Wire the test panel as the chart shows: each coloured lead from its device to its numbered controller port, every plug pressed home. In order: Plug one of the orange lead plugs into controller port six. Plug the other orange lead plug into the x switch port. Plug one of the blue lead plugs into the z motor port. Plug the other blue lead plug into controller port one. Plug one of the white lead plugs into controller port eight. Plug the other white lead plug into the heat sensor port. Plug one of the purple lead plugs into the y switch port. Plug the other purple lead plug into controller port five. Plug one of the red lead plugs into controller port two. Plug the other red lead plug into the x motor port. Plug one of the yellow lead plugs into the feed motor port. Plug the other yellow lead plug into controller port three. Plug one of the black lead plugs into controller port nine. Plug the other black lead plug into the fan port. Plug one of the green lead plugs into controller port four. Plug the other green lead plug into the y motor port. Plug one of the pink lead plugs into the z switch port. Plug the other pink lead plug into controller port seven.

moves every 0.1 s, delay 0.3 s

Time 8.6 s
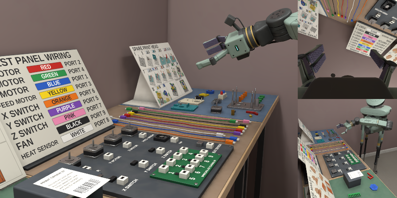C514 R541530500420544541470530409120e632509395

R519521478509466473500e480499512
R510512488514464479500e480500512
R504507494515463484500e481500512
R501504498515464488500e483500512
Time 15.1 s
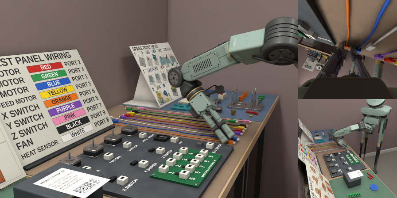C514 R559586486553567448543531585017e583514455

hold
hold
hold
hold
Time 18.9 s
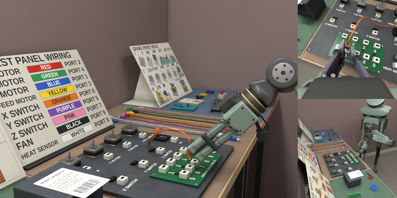C514 R528573426430571511514499599013e646562380

hold
R500502500
R500505500
R500507500
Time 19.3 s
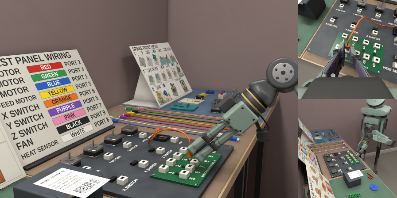C514 R528573426430571510514499599013e646562380

R500507500
R500506500
R500505500
R500505500
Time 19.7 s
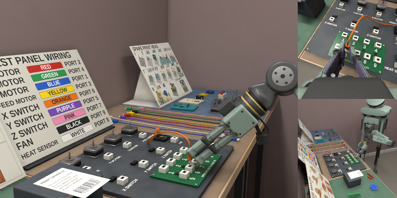C514 R528576426430571511514499599013e647563380

R500506500
R500507501
R499508501
R499510501
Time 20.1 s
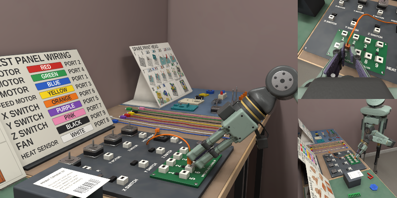C514 R528578426430571510514499599013e647565381

R498512501
R498510501
R498511501
R498512501
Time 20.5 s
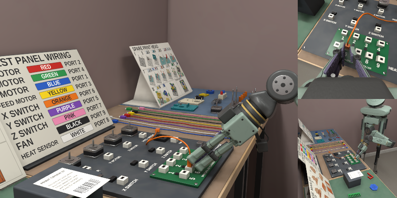C514 R528579426429570510514499599013e648567381

R498511501
R499508501
R499505501e497493499
R499503501
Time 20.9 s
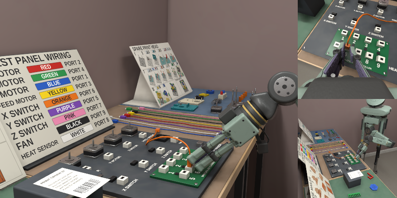C514 R528579426428569511514499599013e648568381

R500501500
hold
hold
R500501501499500499510
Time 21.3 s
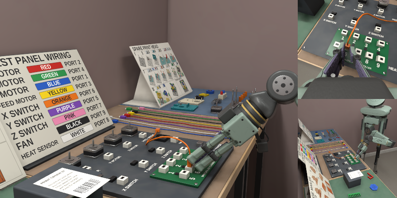C514 R528579426430570511514499599013e648566381

R500501500499500499508
hold
hold
R501497500500500498500
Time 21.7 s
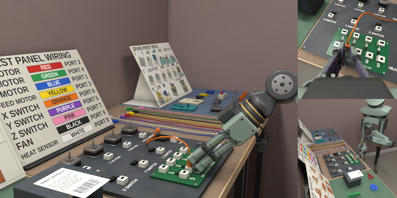C514 R529580426430571510514500599017e648566381

R504494500499500493500
R507490499498500488500
R510486498498500483500
R513482498497500477500
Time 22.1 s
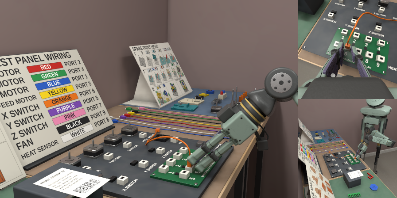C514 R529579426432573510514500599021e647565380

R515478498496500472500e467448511
R516470499496500474500e469449515
R517457498497500479500e476453516
R513450498498500485500e484451517
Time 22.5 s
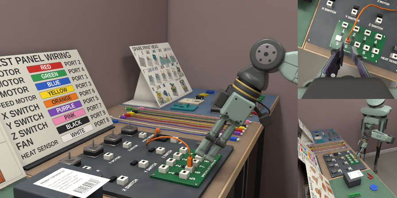C514 R534572425456590507514500599021e638550381

R506448499499500492500e492451517
R501453500499500497500e495462515
R500461500e495475512
R500471500
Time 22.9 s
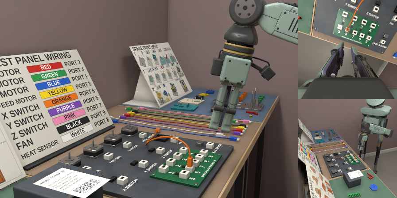C514 R540553424483598503514499599021e628529388

R500481500
R500489500
hold
hold
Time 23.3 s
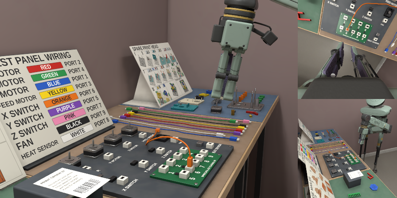C514 R540537424484599502514500599021e626516393

R500500500
hold
B500498500
B501491500
B503482500
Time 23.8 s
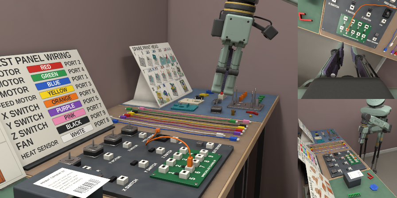C514 R540535424484599502514500599021e626515394

B504474500
B504468499
B504466499
B503468500
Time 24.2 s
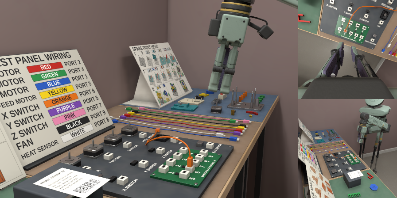C514 R538535429484599503514500599021e625515398

R500500500500500499500 B503473500
R500500499 B502481500
B501490500
hold
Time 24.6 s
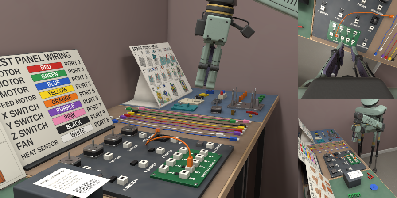C514 R533535443484599502514500599021e619515411

hold
hold
hold
hold
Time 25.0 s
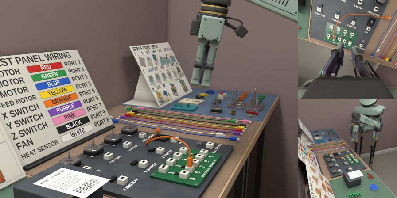C514 R532535446485599502514500599021e617515417

hold
R498500504501495499497
R495501509503490498500
R493502514505485496500
R491502517506480495500
